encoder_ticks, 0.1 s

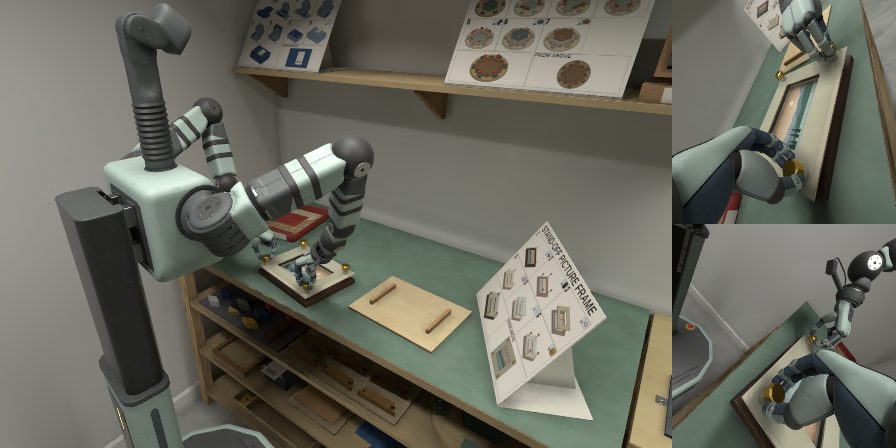R joints 119 23 15 118 -12 -11 -105, 366 -101 929, 0 0 -100, -10 100 0, 20, tips 12 21 105, 20 54 106, 5 53 106, -8 36 47. L joints 119 20 18 136 0 44 -47, 372 113 931, 0 2 -100, -84 54 1, 18, tips 14 -24 104, 20 -55 104, 4 -56 105, -8 -36 47. Torso joints 826. Base. Camera -276 -909 1617, 62 65 -43, 72 -69 -1
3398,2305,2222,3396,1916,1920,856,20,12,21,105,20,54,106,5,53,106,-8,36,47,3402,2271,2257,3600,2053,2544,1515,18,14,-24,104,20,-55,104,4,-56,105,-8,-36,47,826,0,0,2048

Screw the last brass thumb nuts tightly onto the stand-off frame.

3399,2350,2229,3477,1927,2117,995,5,14,26,104,20,50,105,5,52,104,-8,35,49,3413,2327,2197,3545,1915,2336,1205,4,13,-41,99,19,-50,103,5,-49,102,-9,-36,47,827,0,0,2048
